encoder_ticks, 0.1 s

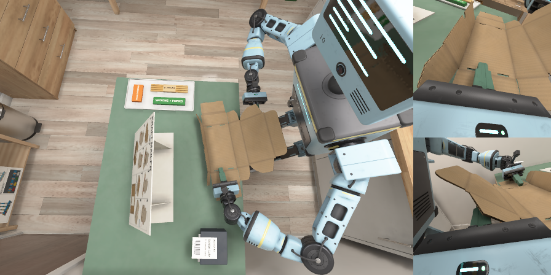R joints 58 65 -78 140 -24 11 -114, 265 -48 932, 8 99 -6, 100 -8 1, 0. L joints 87 60 -85 96 -33 48 -94, 476 179 866, 1 -91 -41, -100 -1 -1, 0. Torso joints 414. Base. Camera 607 261 1770, -9 -27 -96, -99 15 5
2704,2787,1165,3640,1771,2168,751,0,3035,2729,1081,3140,1669,2592,979,0,414,0,0,2048

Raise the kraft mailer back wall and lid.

2872,2785,1142,3627,1657,2199,1007,0,3039,2720,1062,3137,1643,2582,994,0,413,0,0,2048
